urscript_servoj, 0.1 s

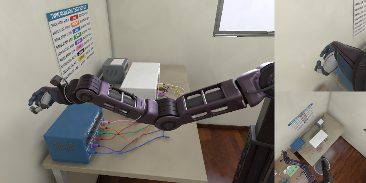R joints 20 56 47 68 -4 -56 89, 340 -805 355, 71 -53 -47, -56 -82 9, 7, tips 14 25 90, 15 53 92, 5 37 62, -9 34 56, -18 32 50. Torso joints 743. Base. Camera 628 -305 666, -78 -37 -49, -41 91 -4
servoj([0.3569, 0.9858, 0.8154, 1.1955, -0.0745, -0.9844, 1.5567])
rq_move(232)
set_thumb([0.014, 0.025, 0.090])
set_index([0.015, 0.053, 0.092])
set_middle([0.005, 0.037, 0.062])
set_ring([-0.009, 0.034, 0.056])
set_little([-0.018, 0.032, 0.050])
set_torso([0.743])
set_base([0.000, 0.000, 0.0000])

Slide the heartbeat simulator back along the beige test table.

servoj([0.3618, 0.9961, 0.8051, 1.1896, -0.0701, -0.9878, 1.5612])
set_thumb([0.014, 0.026, 0.090])
set_index([0.014, 0.053, 0.091])
set_torso([0.719])
set_base([0.000, 0.000, 0.0001])
